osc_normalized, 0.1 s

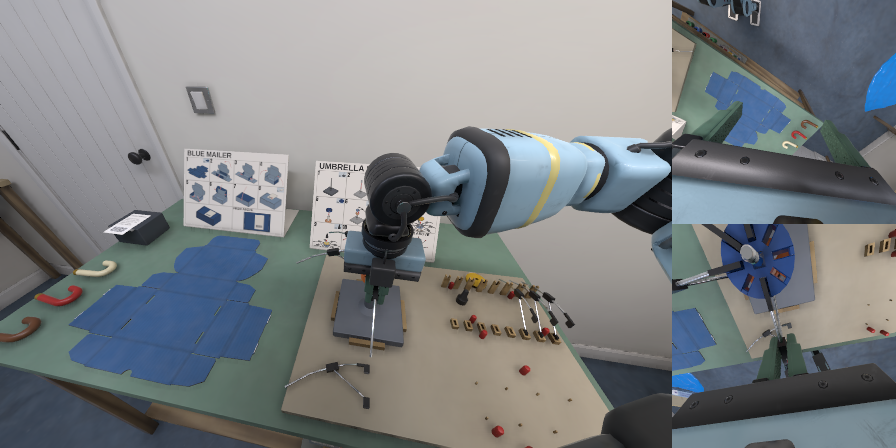R 414 -138 1022, 0 1 -100, -37 -93 -1, 10. L 370 467 1291, 0 0 -100, 0 100 0, 110. Base. Head -12 36. Camera 187 -19 1355, 79 -17 -59, -21 -98 0

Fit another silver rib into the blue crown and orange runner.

[0.000, 0.000, 0.000, 0.000, 0.000, 0.000, 0.60, 0.000, 0.000, 0.000, 0.000, 0.000, 0.000, -1.00, 0.000, 0.000, 0.000, 0.000, 0.000]
